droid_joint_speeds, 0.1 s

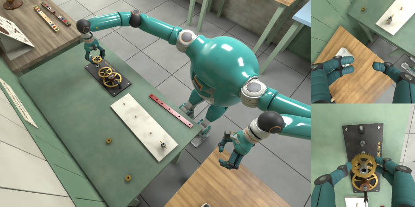R joints 101 91 -64 62 -83 100 -8, 531 -560 118, 0 0 -100, -100 -9 0, 51, tips 0 -34 145, 12 34 147, -12 35 146. L joints 105 120 -47 130 -73 75 -96, 433 339 232, 53 -8 -84, -67 -66 -35, 38, tips 0 28 130, 12 -27 130, -12 -27 130. Torso joints 379. Base. Camera 744 322 956, -31 -40 -86, -79 62 0

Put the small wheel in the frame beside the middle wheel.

[-0.04, 0.00, 0.00, 0.01, 0.01, -0.04, 0.00, 0.71, 0.000, 0.000, 0.000, 0.000, 0.000, 0.000, 0.000, 0.000, 0.000, 0.00, 0.00, 0.00, 0.00, 0.00, 0.00, 0.00, 0.70, 0.000, 0.000, 0.000, 0.000, 0.000, 0.000, 0.000, 0.000, 0.000, 0.000, 0.000, 0.000, 0.00]
